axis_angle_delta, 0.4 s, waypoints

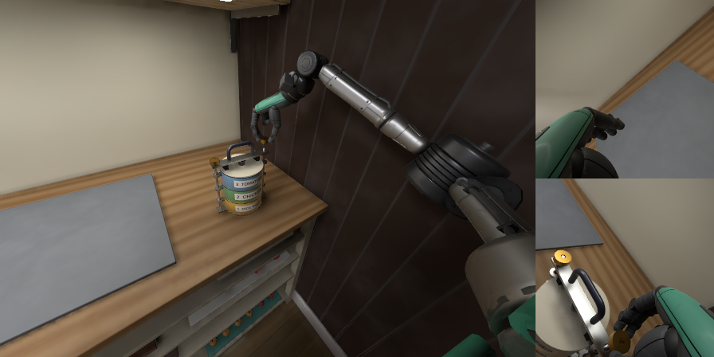R 636 -229 227, 0 1 -100, 76 65 0, 20, tips 15 28 124, 24 63 125, 6 64 125, -10 43 56, -22 42 51. L 419 331 313, 0 0 -100, -98 -17 0, 96, tips 15 12 123, 21 -106 124, 4 -106 125, -13 -107 122, -28 -104 102. Base. Camera 150 -34 461, 74 -32 -59, -36 -93 5

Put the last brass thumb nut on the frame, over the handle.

right position: 0.0 0.0 -0.6; rotation: -0.66 -0.58 -0.48 0.3; gripper: 0.5; thumb: 0.1 1.4 -0.4; index: -0.1 -0.8 -0.2; middle: -0.1 -0.7 -0.3; ring: 0.0 0.0 0.0; little: 0.0 0.0 0.0
left position: 0.0 0.1 0.0; rotation: -0.73 -0.30 -0.62 0.1
base: 0.0 0.0 0.0
